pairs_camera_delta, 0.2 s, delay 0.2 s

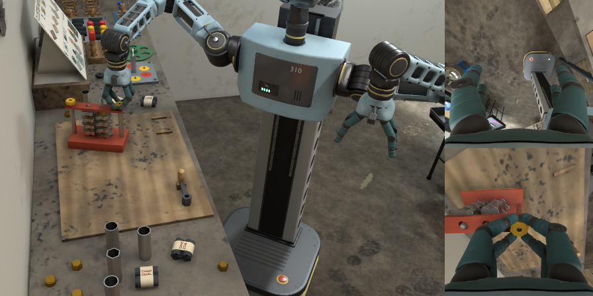R -341 -148 1641, -7 81 59, 99 10 -3, 2, tips 19 -8 130, 19 10 130, -19 11 130, -19 -12 130. L 355 -16 1222, -6 81 59, -92 -28 29, 112, tips 19 66 131, 19 -66 131, -19 -66 131, -19 66 131. Base. Camera 1051, 6 -81 -59

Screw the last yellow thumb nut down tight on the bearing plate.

R: position x=+0 y=+0 z=-1 rotation rx=-3.7 ry=+44.9 rz=+32.5 grip=-2 thumb thumb_x=-1 thumb_y=+3 thumb_z=-1 index index_x=+0 index_y=-6 index_z=-3 middle middle_x=+0 middle_y=-6 middle_z=-3 ring ring_x=+0 ring_y=+8 ring_z=-3 | L: position x=+0 y=+1 z=+0 | base forward=+0 left=+0 turn_left=+0.0
